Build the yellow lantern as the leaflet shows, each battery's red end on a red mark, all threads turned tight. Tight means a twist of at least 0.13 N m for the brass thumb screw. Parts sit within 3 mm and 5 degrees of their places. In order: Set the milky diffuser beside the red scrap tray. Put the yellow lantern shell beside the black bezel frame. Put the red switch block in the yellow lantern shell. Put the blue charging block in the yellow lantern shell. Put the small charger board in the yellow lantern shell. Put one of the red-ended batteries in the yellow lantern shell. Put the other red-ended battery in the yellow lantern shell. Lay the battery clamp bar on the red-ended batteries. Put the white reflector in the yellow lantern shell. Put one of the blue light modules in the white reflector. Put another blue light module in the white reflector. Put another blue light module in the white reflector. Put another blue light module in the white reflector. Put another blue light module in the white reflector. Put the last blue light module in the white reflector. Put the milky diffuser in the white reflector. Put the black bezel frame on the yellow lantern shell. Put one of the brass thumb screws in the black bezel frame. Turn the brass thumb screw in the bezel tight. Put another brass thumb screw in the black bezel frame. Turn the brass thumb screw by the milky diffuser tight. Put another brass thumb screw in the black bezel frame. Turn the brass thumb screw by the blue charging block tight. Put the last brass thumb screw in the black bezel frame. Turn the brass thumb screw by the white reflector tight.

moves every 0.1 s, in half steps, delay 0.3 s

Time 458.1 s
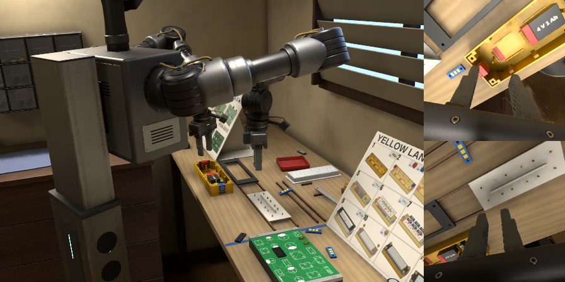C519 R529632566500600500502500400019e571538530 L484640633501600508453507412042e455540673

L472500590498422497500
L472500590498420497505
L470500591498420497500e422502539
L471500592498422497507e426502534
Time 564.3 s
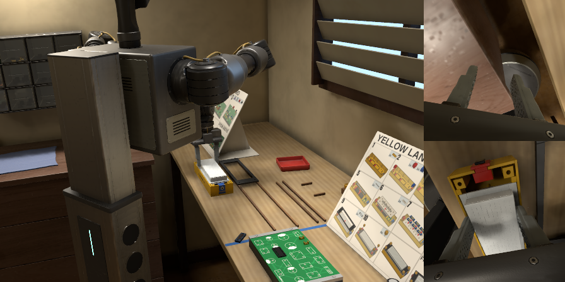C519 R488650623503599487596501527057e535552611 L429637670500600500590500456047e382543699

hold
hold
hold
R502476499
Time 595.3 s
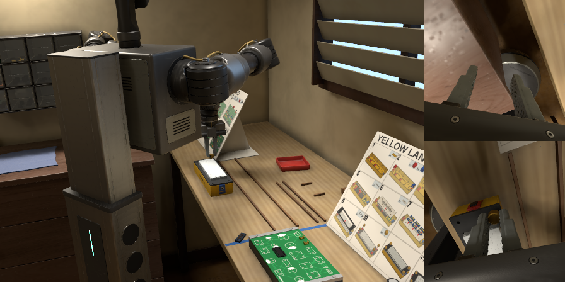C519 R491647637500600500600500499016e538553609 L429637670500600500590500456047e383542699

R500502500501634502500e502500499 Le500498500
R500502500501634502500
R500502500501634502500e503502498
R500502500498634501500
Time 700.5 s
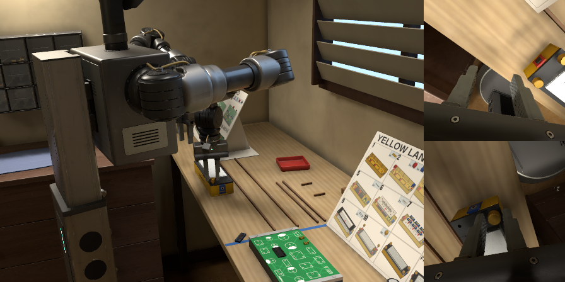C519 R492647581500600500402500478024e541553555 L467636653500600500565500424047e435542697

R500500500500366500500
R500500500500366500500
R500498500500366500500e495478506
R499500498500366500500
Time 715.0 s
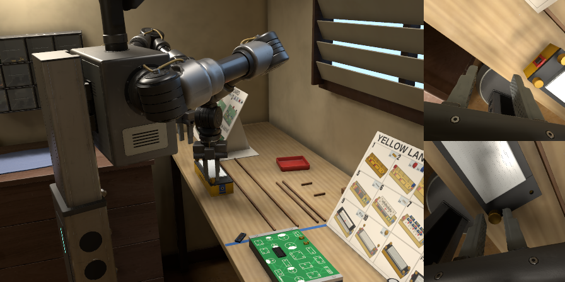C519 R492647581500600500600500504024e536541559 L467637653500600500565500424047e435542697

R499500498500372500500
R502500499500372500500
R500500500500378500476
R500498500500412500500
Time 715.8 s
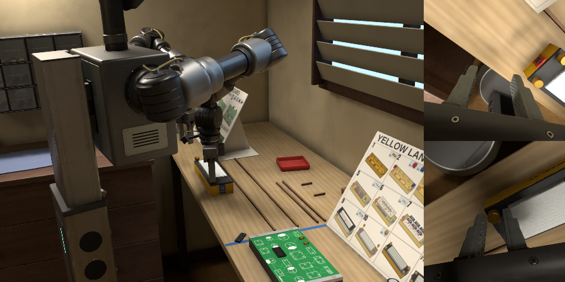C519 R492647581500600500492500600017e535539559 L467637653500600500565500424047e435542697

R500500500500586500500
R500500500500616500500
R500500500501624502500e505512494
R500500500501626502500
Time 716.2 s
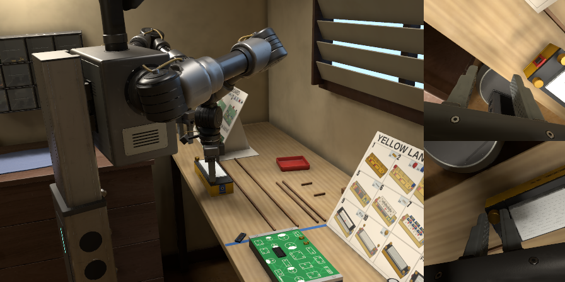C519 R492647581500600500498500600017e535539559 L467636653500600500565500424047e435542697

R500500500500628500500
R500500500500628500500
R500500500500628500500
R500500500500628500500
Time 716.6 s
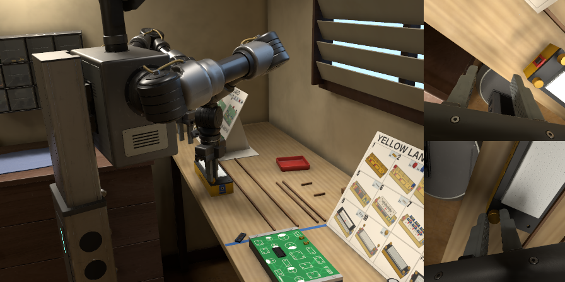C519 R492647581500600500576500565017e537543558 L467637653500600500565500424047e435543697

R500500500500628500500e505514497
R500500500500628500500
R500500500501628502500e507508495
R500500500501628502500
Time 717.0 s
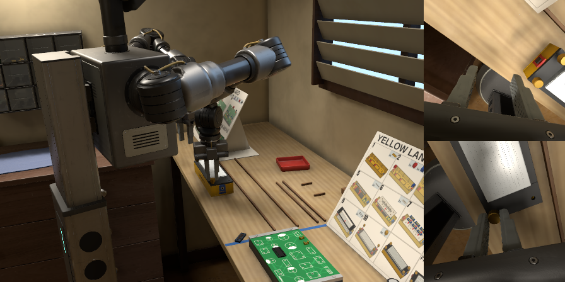C519 R492647581500600500600500500017e538545557 L467636653500600500565500424047e435543697

R500500500501628502500
R499500498498628501500
R499500498498628501500
R497500499500628500500e505512497
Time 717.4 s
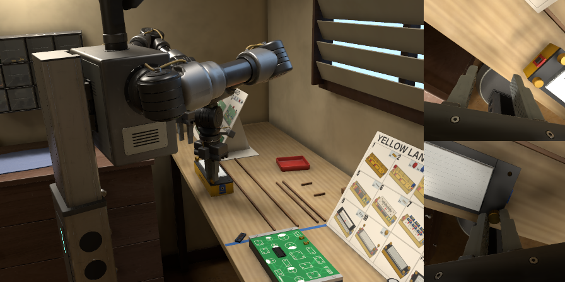C519 R492647581500600500568500426017e539547556 L467636653500600500565500424047e435542697

R497500499500628500500
R498500501500628500500
R500500500500624500500e507512495
R502500499500600500500
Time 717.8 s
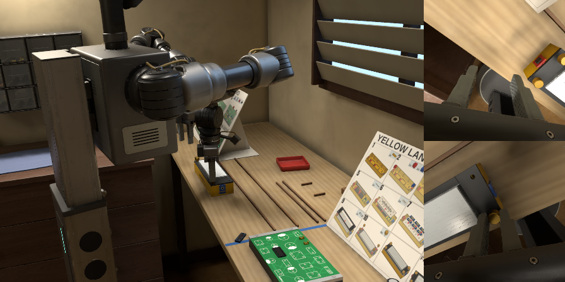C519 R492647581500600500481500402017e540551556 L467637653500600500565500424047e435542697

R500500500500478500500
hold
hold
hold
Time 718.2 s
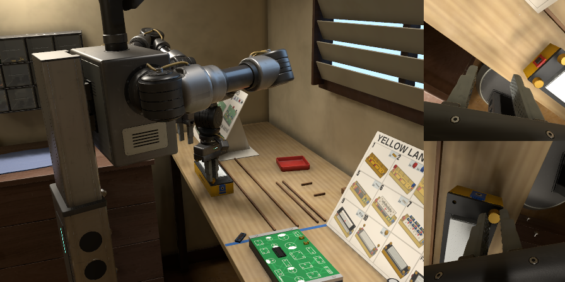C519 R492647581500600500423500437016e541553555 L467637653500600500565500424047e435543697

hold
R500500500500522500500
R500500500500544500500
R500500500500560500500e498498501
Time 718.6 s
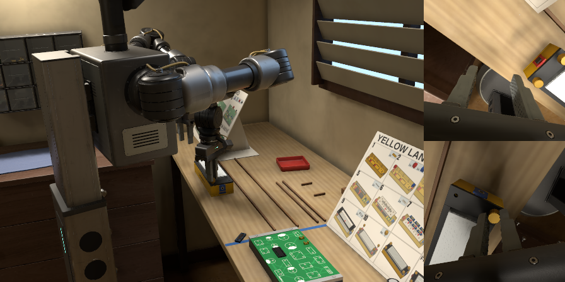C519 R492647581500600500444500417016e540552555 L467636653500600500565500424047e435543697

R500500500500562500500e496480505
R500500500500564500500
R499500498500564500500
R499500498500564500500e502504499
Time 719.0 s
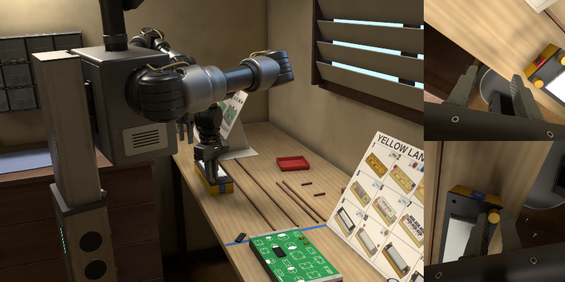C519 R492647581500600500424500435016e540552556 L467636653500600500565500424047e435542697

R501500497500558500500
R499500498500538500500
R499500498500518500500
hold
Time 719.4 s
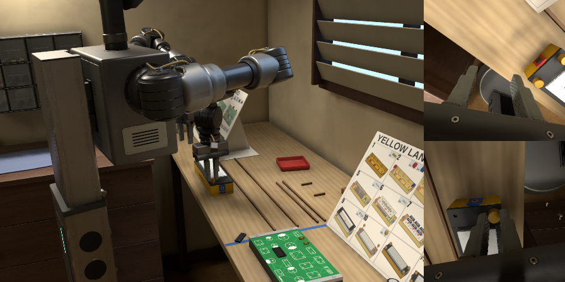C519 R492647581500600500404500470016e540551556 L467637653500600500565500424047e435542697

R500500500
hold
R500500500500502500510
R500500500500502500508
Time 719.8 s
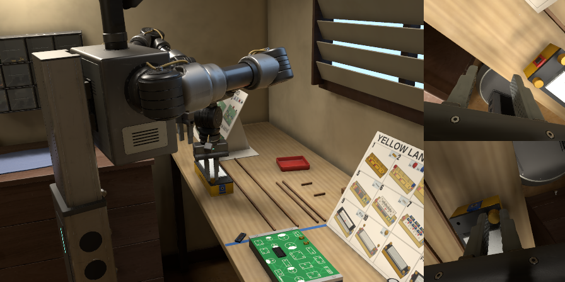C519 R492647581501600500402501482016e540551556 L467637653500600500565500424047e435542697

hold
hold
hold
hold
R502474499500498500500
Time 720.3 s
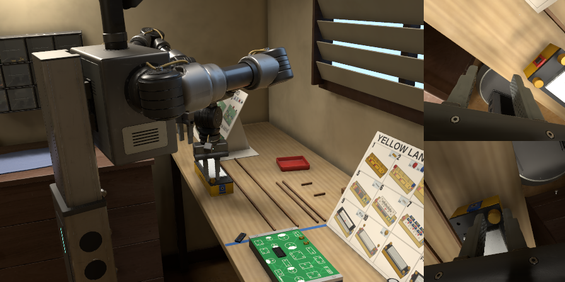C519 R492647581501600500401501483024e540551556 L467637653500600500565500424047e435542697

R508450497500492500500
R531442489499472498500
R557458478496448498500e527446457
R580478472493430497500
R589494468491422497500
R592500468489420498500
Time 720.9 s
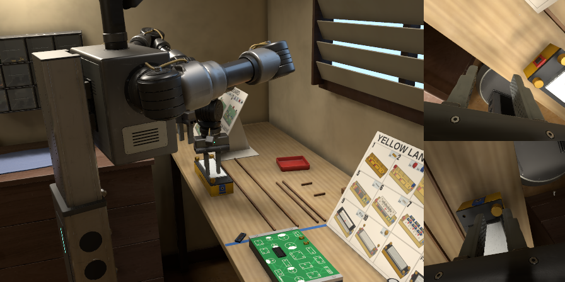C519 R495639580501600500404501473024e543543551 L467637653500600500565500424047e435542697

R591502467489420498500
R591502469489422498500
R589502468490420500500
R589502468488420501500e518480456
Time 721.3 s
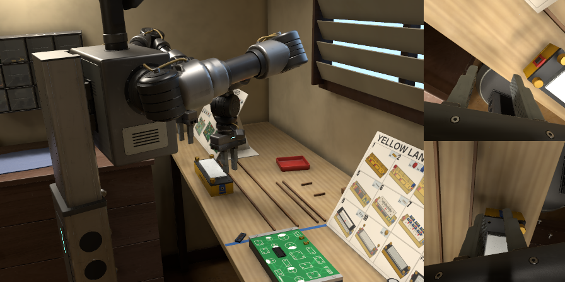C519 R512638574504600495428499430024e549539541 L467637653500600500565500424047e435542697

R589502468487420502503
R592502468487420502500
R591502469485422503500
R592502468486420505500
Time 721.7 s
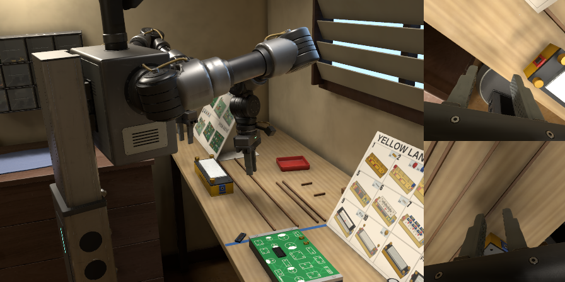C519 R529638568507599490472493404024e553536532 L467637653500600500565500424047e435542697

R591502469485420506500
R589500468485422506500e502480482
R589500468483422507500e503486483
R589500471483422507500e509502477
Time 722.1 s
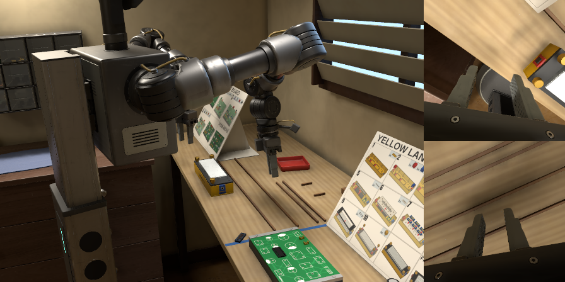C519 R546638562510598486522484404027e556534525 L467637653500600500565500424047e435542697

R591502469482422510500e510510476
R592502468482422510500e510514479
R592502468481422511500e508512483
R588502469481422511500e506514491
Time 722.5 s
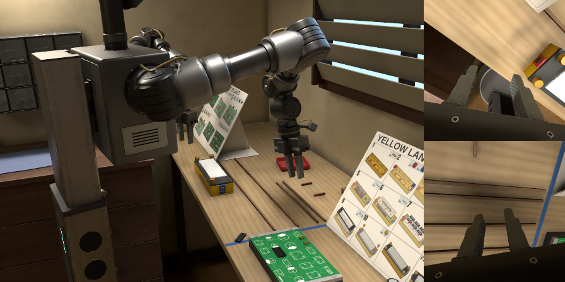C519 R562639557514597481566477429027e557533522 L467637653500600500565500424047e435542697

R588502469479422512503e506518491
R589500468479424512500e505518497
R589502468477424513500e504524499
R591502469479424515500e504526502
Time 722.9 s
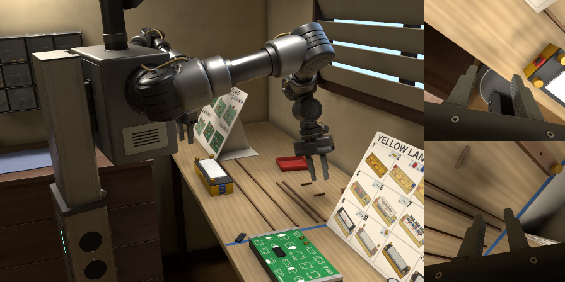C519 R579639551517596477593477473027e558536519 L467636653500600500565500424047e435542697

R588502469477424516500e503532505
R583502472479432515500e501532509
R571506476480440514500e499530516
R552510481485454510500e499530516
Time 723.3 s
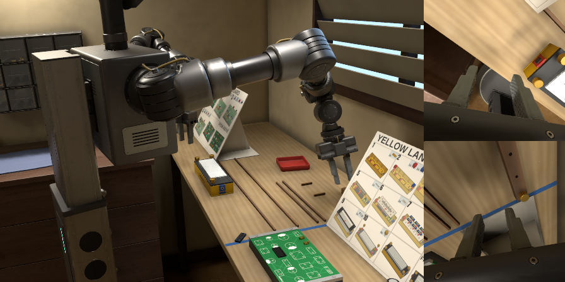C519 R594639546520594473597484517030e559539519 L467636653500600500565500424047e435542697

R535514488490470507500e500526507
R517510496495484503500
R506504498
hold
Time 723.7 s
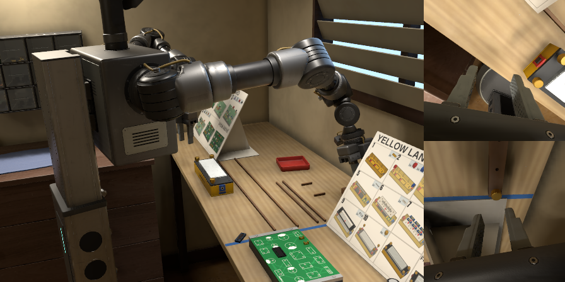C519 R609641540522593469583499556030e559546522 L467637653500600500565500424047e435542697

hold
hold
R500518500
R502538499
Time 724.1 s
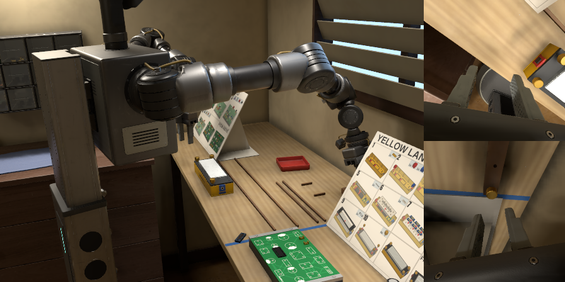C519 R610642540523592469580500560030e559547522 L467637653500600500565500424047e435542697

R502552499
R503550501e499550506
R501538502
R500528500
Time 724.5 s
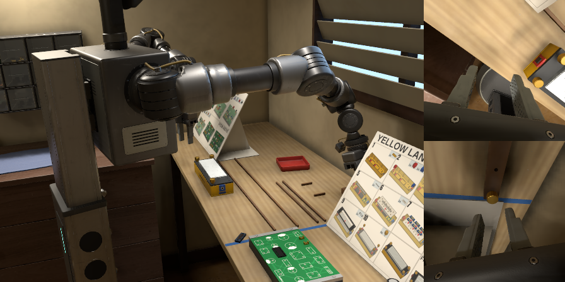C519 R610646540523592469580500560030e559550523 L467636653500600500565500424047e435542697

hold
hold
hold
R499500498499502498470
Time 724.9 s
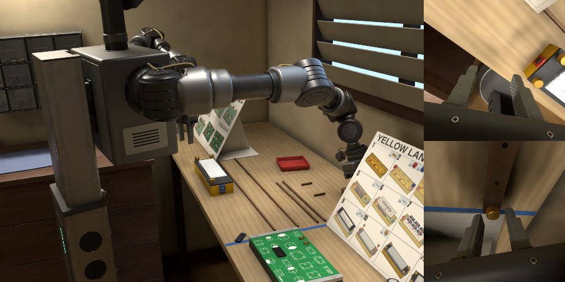C519 R610653540523592469580500560030e558557524 L467636653500600500565500424047e435542697

hold
R500500500500500500500
R500500500
hold
hold
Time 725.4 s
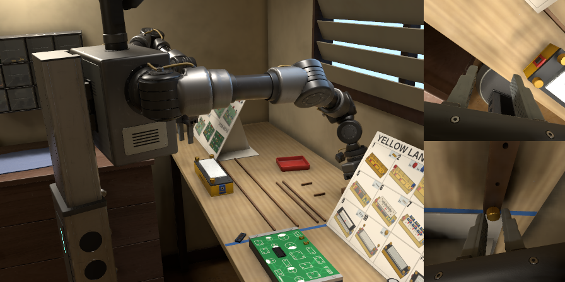C519 R610653540523592469581500559017e558558524 L467637653500600500565500424047e435542697

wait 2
R500474500
R496448501
R480426509500502500500
R452424518500506500500
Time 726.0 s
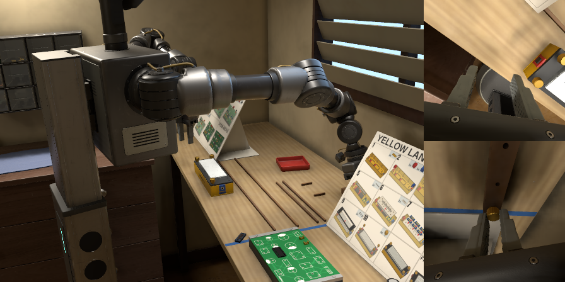C519 R610653540523592469580500560016e558558524 L467637653500600500565500424047e435542697

R417442535500508500500
R389466547500512500500e492452513
R372486554499512503500e485462532
R369490556499514503500e478460549
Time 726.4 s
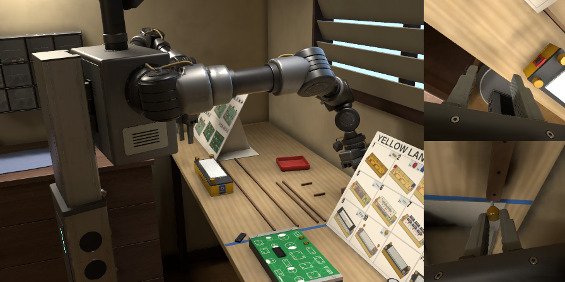C519 R605640542523592469582499558016e559545520 L467636653500600500565500424047e435542697

R367492557499514503500e472462558
R366490556501514502500e466462564
R366490556501514502500e459462572
R366490553499514503500e460474569
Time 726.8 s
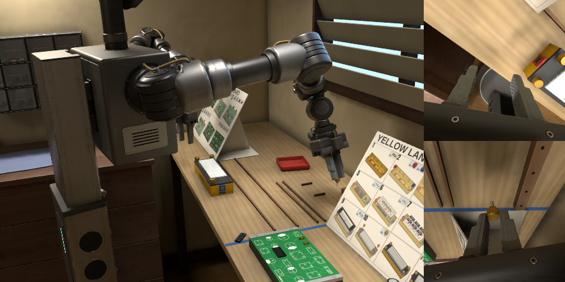C519 R585637551521592467585499553016e557540525 L467637653500600500565500424047e435542697

R366490556498514501500e454482575
R366490556500514500500e448482577
R367490557500514500500e446484573
R366490556499514503500e445494572
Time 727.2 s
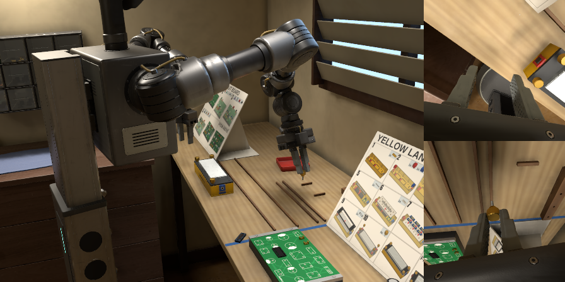C519 R558635562517592466590500544016e548532540 L467636653500600500565500424047e435542697

R366490556499514503500e434490574
R369490553498514501500e427488574
R375492552500514500500e428494569
R383500549500512500500e437512560
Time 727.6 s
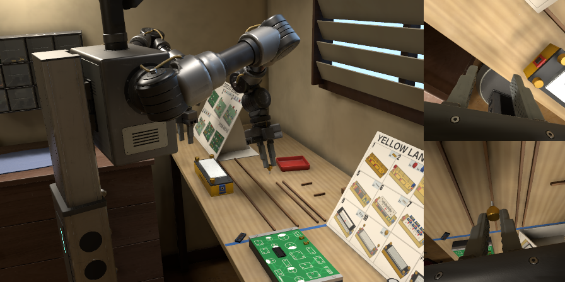C519 R536633571515592465593499537016e541531551 L467637653500600500565500424047e435542697

R417526535500508500500
R453550520
R483558507
R497548502
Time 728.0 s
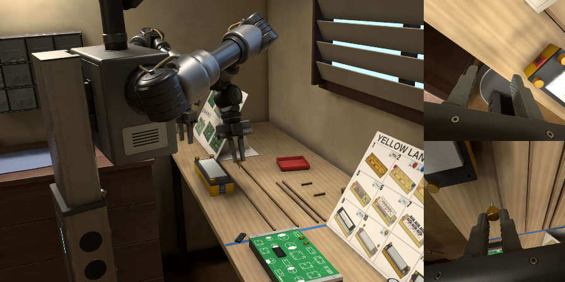C519 R513632581512592463596499529016e527530564 L467637653500600500565500424047e435542697

R500528500
hold
R499500498500500500500
hold
